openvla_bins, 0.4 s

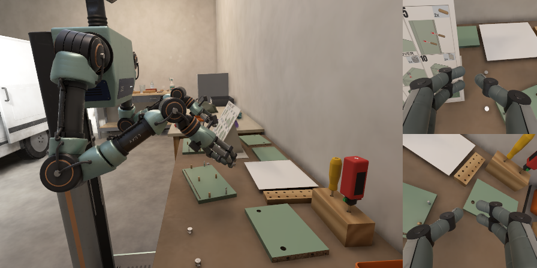R 80 84 729, 69 65 32, 51 -12 -85, 18, tips 0 -18 145, 12 17 146, -12 17 147. L 65 -53 1196, 76 64 9, -11 27 -96, 13, tips 0 16 145, 12 -15 146, -12 -14 146. Base. Camera 458, -4 -97 -25

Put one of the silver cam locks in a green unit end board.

86 177 112 108 105 181 40 128 128 128 128 128 128 128 128 128 128 128 128 128 128 128 28 128 128 128 128 128 128 128 128 128 128 128 128
